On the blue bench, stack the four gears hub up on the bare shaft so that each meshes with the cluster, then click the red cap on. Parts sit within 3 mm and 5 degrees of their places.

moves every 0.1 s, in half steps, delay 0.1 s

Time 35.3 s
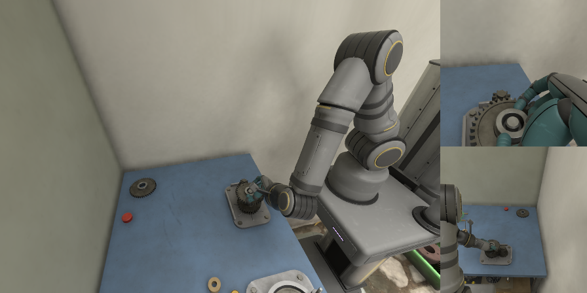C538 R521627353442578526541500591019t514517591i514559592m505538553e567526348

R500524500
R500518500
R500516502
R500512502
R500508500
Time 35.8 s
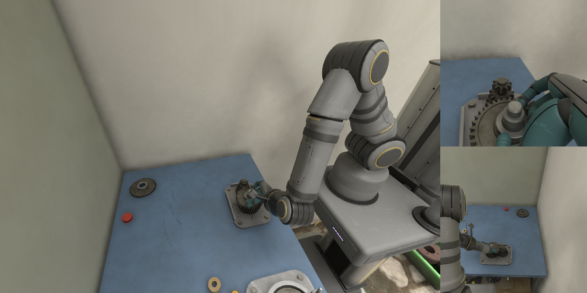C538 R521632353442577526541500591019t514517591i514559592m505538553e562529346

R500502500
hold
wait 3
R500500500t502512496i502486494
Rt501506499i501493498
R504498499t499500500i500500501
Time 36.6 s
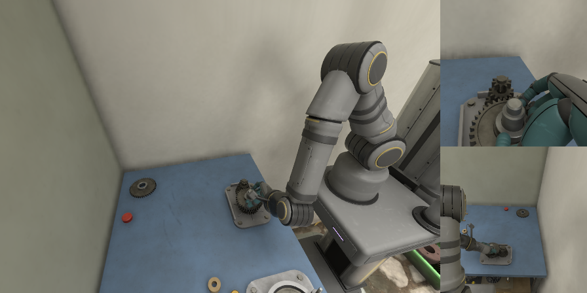C538 R521633353442577526541500591019t515517591i515559592m505538553e562530346

R507494498t499500500i500501500
R509480496500496500500t499499500
R509464496500492500500t500498499i500501499
R502442499500482500500t500496499i500503499
R486430505500472500500t499498500i499503500m500499504
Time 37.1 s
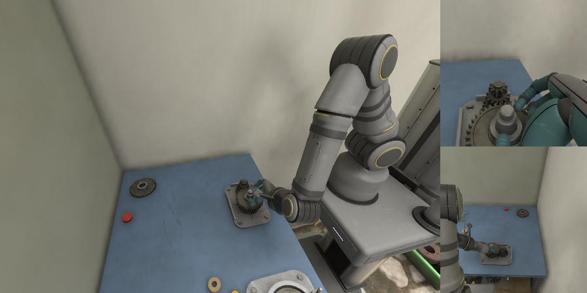C538 R523628352441577524538500593022t514515591i515561592m505538553e565527346

R451442517500464500500t498496500i499506499m500500505
R415468527500462500500t499498500m500500505
R391498536500464500500m500500505
R382518540500466500500i499501500m500499504
R379528541500466500500m500499503
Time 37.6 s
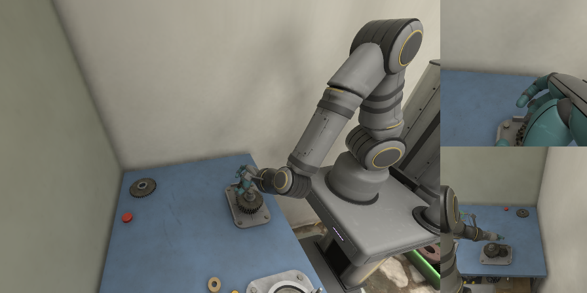C538 R507620356437578507511500599029t513511591i514568591m505537560e575521351

R379530541500466500500m500500502
R379530541500466502500e438540535
R379532543500466502500
R379532543500466502500
R379532543500466502500
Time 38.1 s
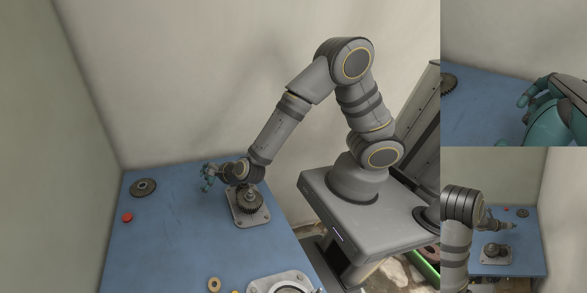C538 R477628366438578489482500598029t513511591i513568591m505537562e559531359

R379532541500468500500
R379532541500470500500
R377532541500470502500
R377532541500470502500
R381532541500474502500
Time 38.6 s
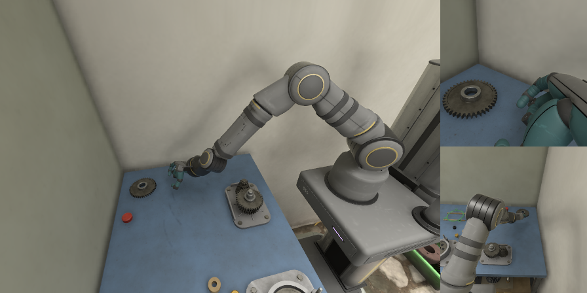C538 R452634374442578475460500592029t513511591i513568591m505537562e549543364

R388530539500478500500e450602504
R409524528500482502500
R434514517500486502500
R463506510
hold
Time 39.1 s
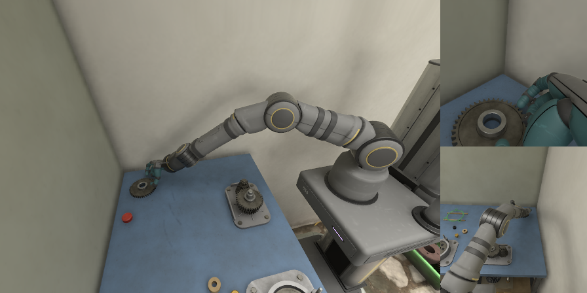C538 R431639380447578467447500585029t513511591i513568591m505537562e539565368

hold
hold
hold
R491506496
R481512491
R474520488500502500500
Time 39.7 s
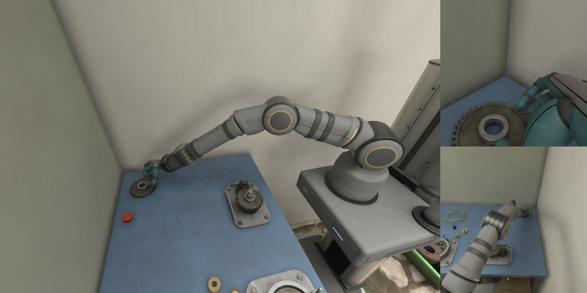C538 R429640380447578466446500584029t513511591i513568591m505537562e538567368

R472522487
R480524491
R489522495
R496518499
R498516500
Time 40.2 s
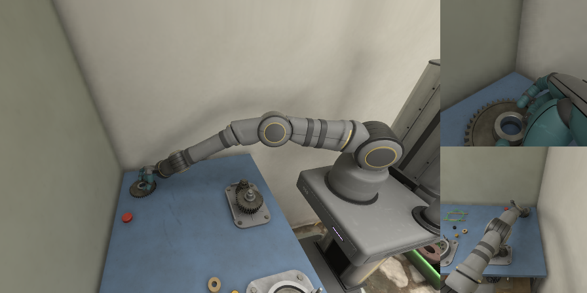C538 R425645378447578467447500585029t513511591i513568591m505537562e537578368

R500512500
hold
Rt500503500i500497500
Rt501509500i501492500
Rt501512500i501488500
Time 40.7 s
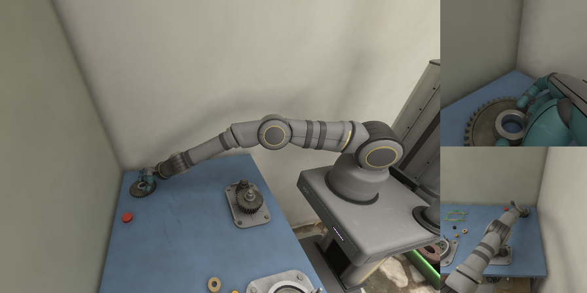C538 R424646378446578467447499585028t513511591i513567591m506537560e536579368

Rt501507500i501494500
Rt500501499i500500499m500500501
Rt500506497i501495497m500500499
Rt500512496i502489495m500500498
Rt501513496m500500498
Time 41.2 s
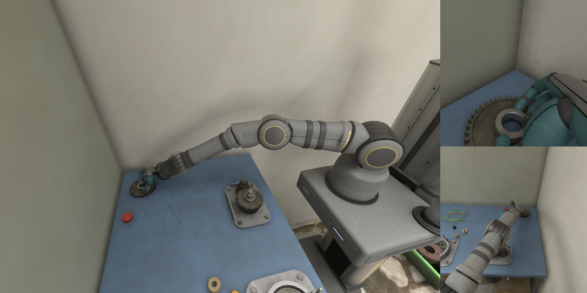C538 R424646378446578467447499585020t514516591i514560591m506537560e536579368

Rt501517495i502487495m500500498
Rm500500498
Rm500500498
Rm500500498
Rm500500498
hold
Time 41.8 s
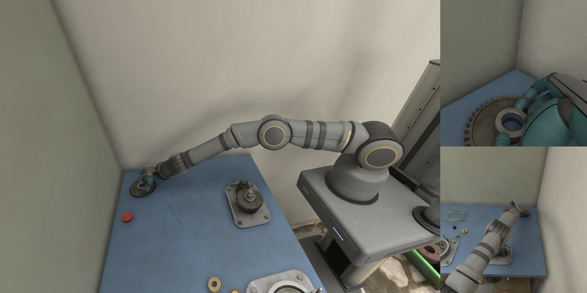C538 R424646378446578467447499585020t515516591i514560590m505538555e536579368

R502506499m500500498
R507494496498506500500
R516480492498512500500
R545460484500518500500
R575442479500522500500t501514495m500500499
R604438478500526500500t501516494i503485494
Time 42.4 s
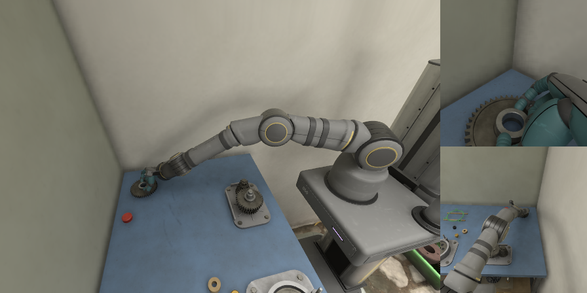C538 R427644376444577470452500588019t514517591i514560591m506538553e537571365

R615444476500526500500
R620452473500526500500
R620458471500528498500
R620460469500532498500
R621460467500532498500
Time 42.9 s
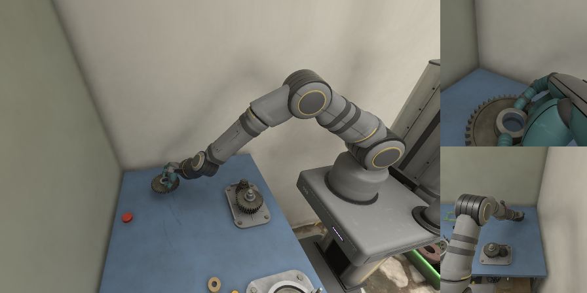C538 R455631370439577483474500596019t512518591i515560592m506538553e550540352

R619460467500532498500
R619460467500534498500
R619460469500534498500
R619462469500534498500
R619462469500532498500
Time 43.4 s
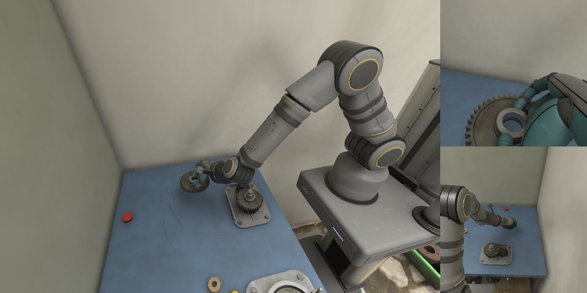C538 R479623364437577498497500600019t512518591i515560592m506538553e562529348

R617462466500532498500
R619464467500530498500
R619470469500530498500t504515494
R612488469500530498500
R599506472500530498500
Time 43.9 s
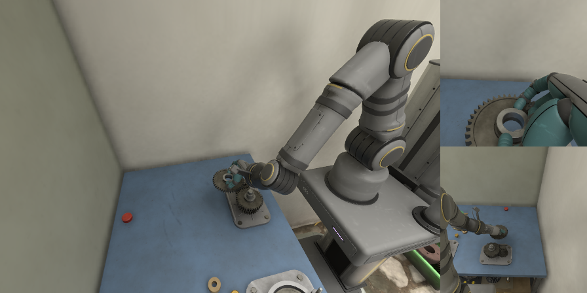C538 R507615357438577514521500598019t513518591i515560592m506538553e578521346

R568524481500526498500
R537532490500520498500
R514524495
R504510499500506500500
hold
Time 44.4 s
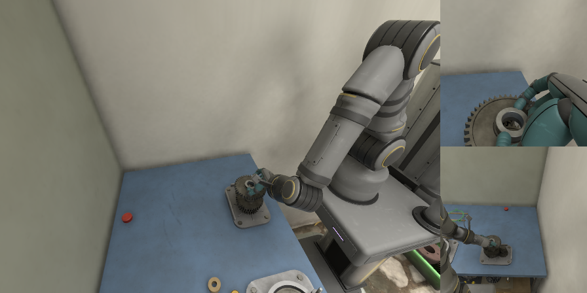C538 R521619353442577525539500592019t514518591i515560592m506538553e577522343

hold
hold
R500498500498496493500
R500498500498494491500
R500500502496492489500
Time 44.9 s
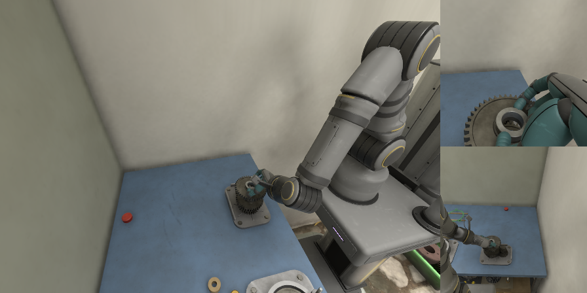C538 R521620353443579524538500592019t514518591i515560592m506538553e577522343

R500504502498492489500
R500512500
R500522500499496496500
R500526500
R500526500
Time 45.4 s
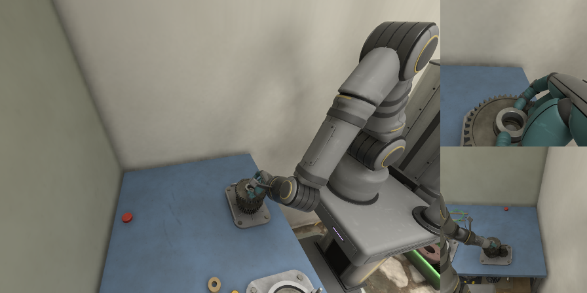C538 R521623353447582521534498594019t514518591i515560592m506538553e575522343

R500524500
R500520500
R500516502
R500512500
R500508500
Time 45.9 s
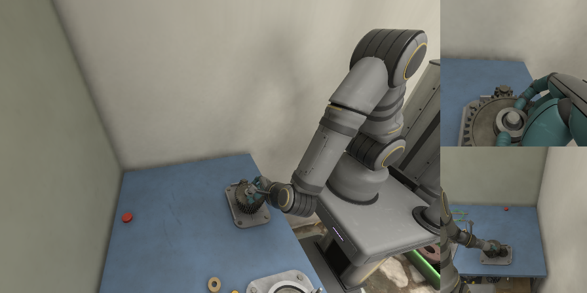C538 R521628353447582520534498594019t514518591i515560592m506538553e571525342

hold
hold
Rt501512496i501488495
R500498500t500504499i500496499
R502498500t500499500i500501500
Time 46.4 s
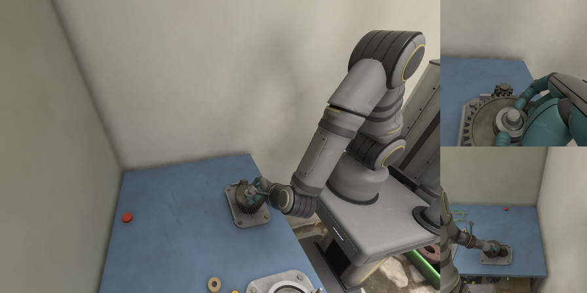C538 R521629353447582520534498594019t515517591i515560592m506538553e571525342

R504494499
R500488498500496502500t500499500i500501500
R490480500499490504500t499498500i500501500
R459472500498480508500t499495500i500505500
R428468501498474510500t499498500i499503500m500499504
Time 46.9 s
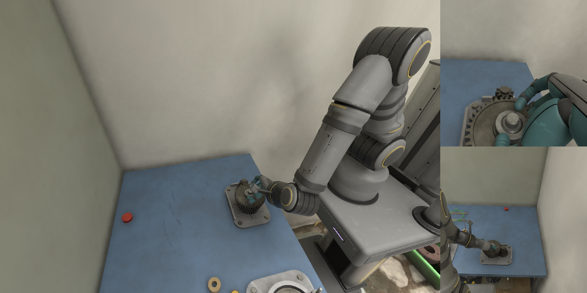C538 R519625352444581517528500596024t514514591i515564592m506538553e574523343

R402472499498472510500t499499499m500500505
R387480498500472510500m500500505
R387488498500470510500m500500505
R393496499499466512500m500500505
R399502501497462514500m500500504
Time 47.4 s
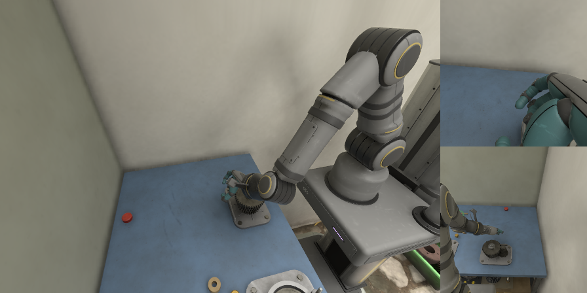C538 R495621351435576502505502600025t513513590i514565592m506537560e570525344

R399510501497460514500
R397516500497458514500
R391522501497460514500
R387526500497460514500
R385532501497462514500
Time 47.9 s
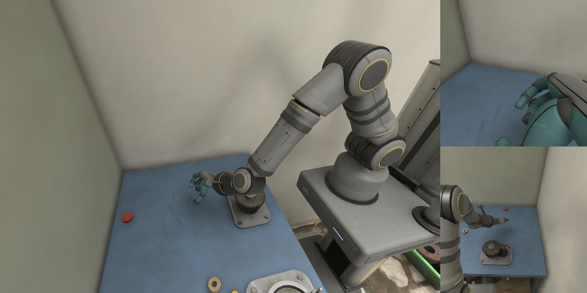C538 R473624350431570481476503597025t513513590i514565592m506537562e562530345

R383536499497464512500
R383540499497468512500
R385542499498470510500
R385544497498474510500
R389544498498476510500
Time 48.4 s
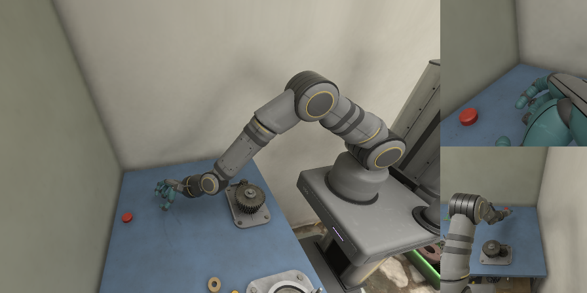C538 R446632349433564462452502587025t513513590i514565592m506537562e547545350

R396542498498480508500
R419534501499484506500
R445524499499490504500
R473512502
hold
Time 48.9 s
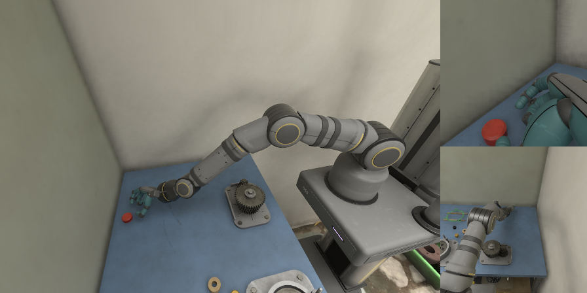C538 R427640348436561453440500580025t513513590i514565592m506537562e537567354

R498500500
hold
R500500500
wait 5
R489508495500498502500
R480516489
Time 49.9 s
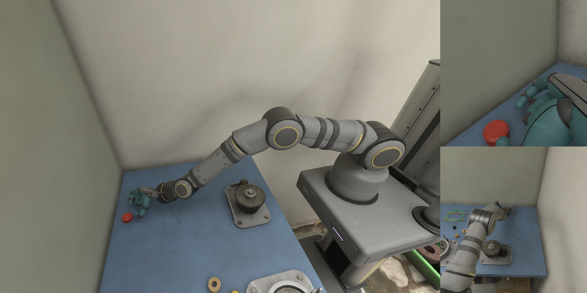C538 R426641348436560452440500580025t513513590i514565592m506537562e536569354

R475524486
R476524488
R483524492
R493520496498500500500
R498512500
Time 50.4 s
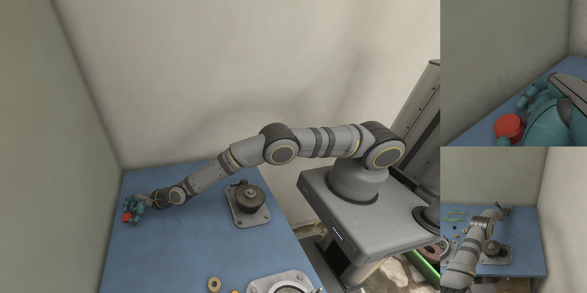C538 R422646346436560452440500580025t513513590i514565592m506537562e535579351

R500504500
hold
Rt500502500i500497499
Rt501507500i501491500
Rt501511500i501488500
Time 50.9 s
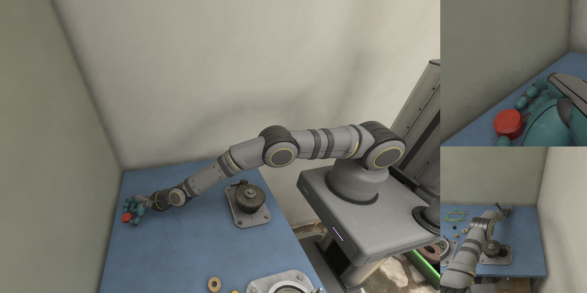C538 R422647345436560451440500580021t513515590i514562591m506537562e535579351

Ri501490500
Rt500502500i500499499
Rt500501498i501495496m500500498
Rt500505497i501491495m500500497
Rt500508497i501490496
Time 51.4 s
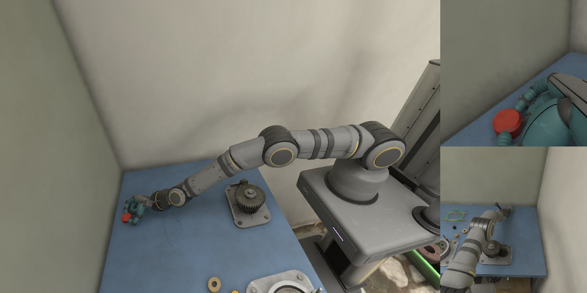C538 R422647345436560451440500580017t514518591i514557591m506537561e535579351

Rt501510497i502488496m500500497
Rt500511496
Rm500500497
hold
hold
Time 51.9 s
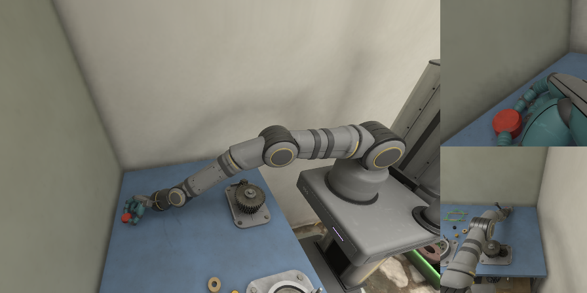C538 R422647345436560451440500580016t514519591i514558592m506537557e535579351

R504490499500504500500i502487494m500500498
R515476499500512500500
R543460500500522500500
R575450506500530500500m500500498
R603450508500532500500
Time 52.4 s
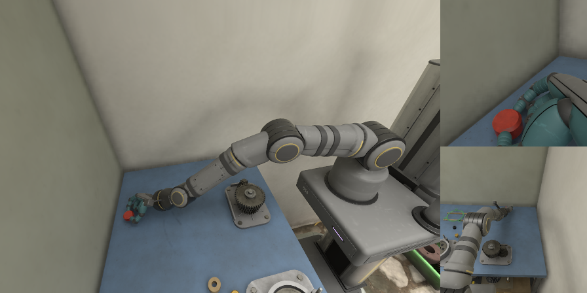C538 R428641346431559459449500586016t514519591i514558592m506537554e537567346

R617456508500530500500
R624464505500532498500
R626468506500534498500
R626470506500538498500
R624470505500540500500
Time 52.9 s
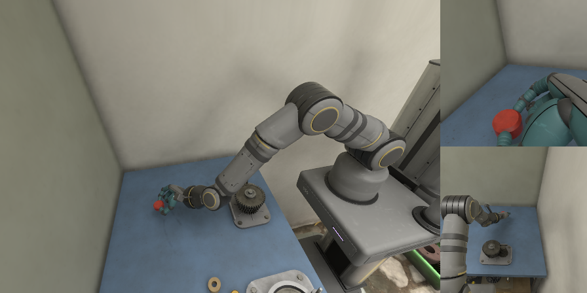C538 R453633348423559476470500596016t514519591i514558592m506537553e546548341

R622472505500542500500
R622472505500542498500
R622472505500542498500
R622470505500542498500
R622470505500542500500
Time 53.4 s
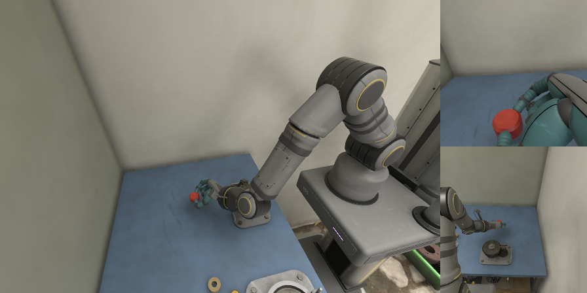C538 R481626350420560501502501600016t514519591i514558592m506537553e558535338

R622470505500540500500
R622472505500536498500
R620476506500532498500
R616484507500532498500
R606494505500534500500
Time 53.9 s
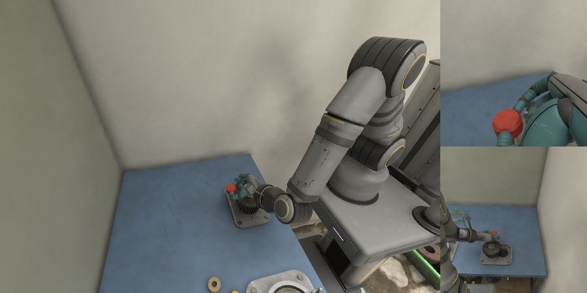C538 R510620352424560524530501595016t514519591i514558592m506537553e569527337

R573506503502530500500
R539514501502522500500
R512512501500512498500
hold
hold
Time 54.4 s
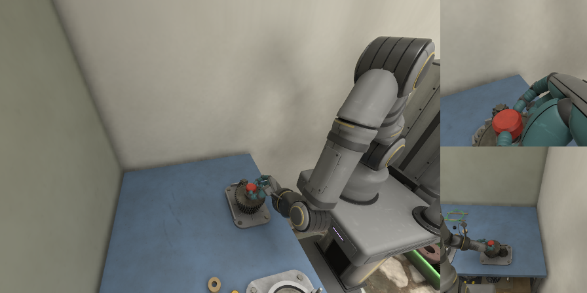C538 R523621353429560537546500589016t514519591i514558592m506537553e571526336

R500500500
hold
Rt501512495i503486494m500501499
R498506501t501515494i503484492
R496512501i503483492
R496516499
R498516500t501515493
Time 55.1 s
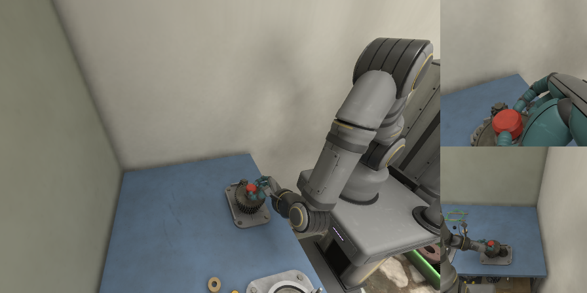C538 R523622353429560537547500588017t514519591i514557592m506538552e570527335

R500516500
R498516500
hold
R498506500
hold
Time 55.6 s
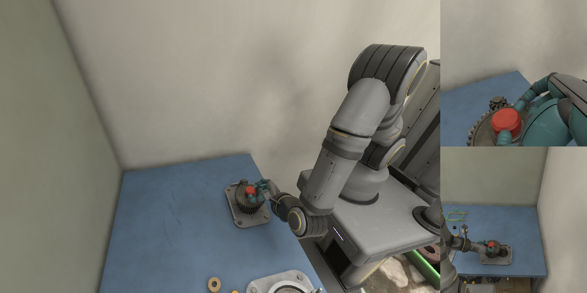C538 R523625352429560537547500588016t515519591i514557592m506538552e568529334

R496504501500500500500
hold
Rt499511497i503487494
R496500501t500504499i501495498
R496498501t500499500i500501500
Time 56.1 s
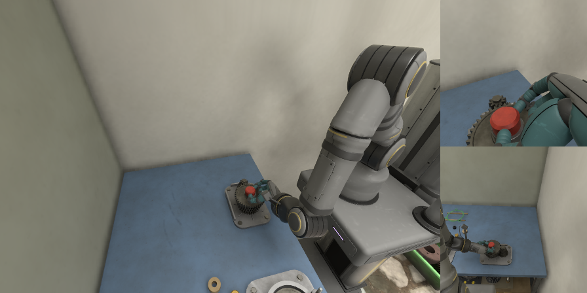C538 R523626352429560538547500588016t515519591i514558593m506538552e567529334

R496496501t500498500
R498492501t500497500i499502500
R498482501t500497500i500502500
R499474504t500497500i500502500
R504476511499500498500t498493500i499508499m500499504
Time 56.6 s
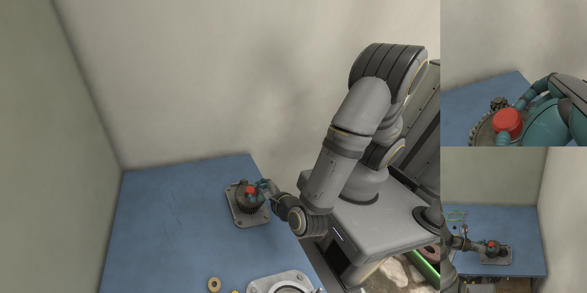C538 R522624352429560537547500588020t515517591i514560593m506538552e569528334

R507486520t498496500i499507499m500498506
R510496527497500495500i499504499m500499507
R510502529m500500505
R507508522m500500504
R505512514
